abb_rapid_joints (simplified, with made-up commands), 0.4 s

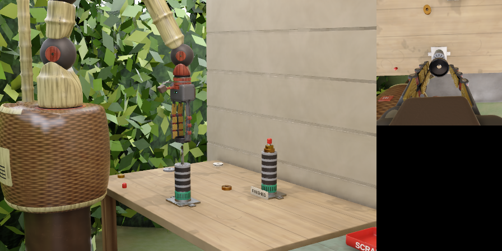R joints 38 7 41 105 0 27 -38, 381 -275 252, -1 0 -100, -1 -100 0, 56. Torso joints 450. Base. Camera -653 -1913 581, 54 83 -15, 84 -54 -1
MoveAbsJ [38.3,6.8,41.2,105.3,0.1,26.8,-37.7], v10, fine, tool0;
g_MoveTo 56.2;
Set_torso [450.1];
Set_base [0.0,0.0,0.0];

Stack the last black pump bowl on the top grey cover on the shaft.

MoveAbsJ [38.2,7.3,41.5,105.2,0.1,26.1,-37.6], v10, fine, tool0;
g_MoveTo 52.6;
